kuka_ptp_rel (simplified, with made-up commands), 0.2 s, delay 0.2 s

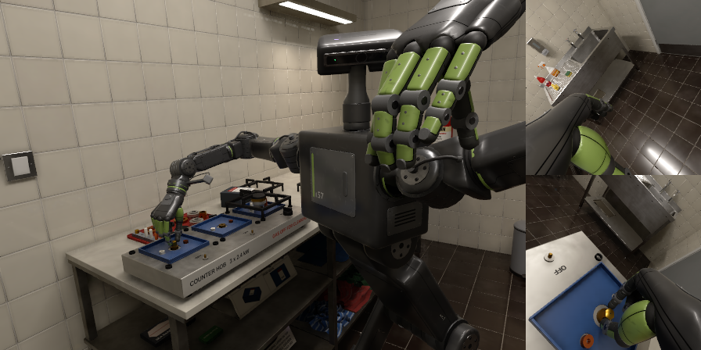R joints 63 90 -70 113 100 -48 -22, 407 -361 958, 1 0 -100, 77 64 1, 8, tips 16 30 124, 16 62 125, 6 45 72, -10 41 63, -21 40 57. L joints 27 114 16 101 114 -90 16, 325 427 1301, 0 0 -100, -100 0 0, 96, tips 15 12 123, 21 -106 124, 4 -106 125, -13 -107 122, -28 -104 102. Torso joints 430. Base. Camera 598 635 1350, -44 -87 -21, -88 46 -6

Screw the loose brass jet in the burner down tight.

R: GRIP(1.5)
R: SET_thumb({thumb_x -5.9, thumb_y 5.6, thumb_z 0.3})
R: SET_index({index_x 5.7, index_y -4.5, index_z 0.4})
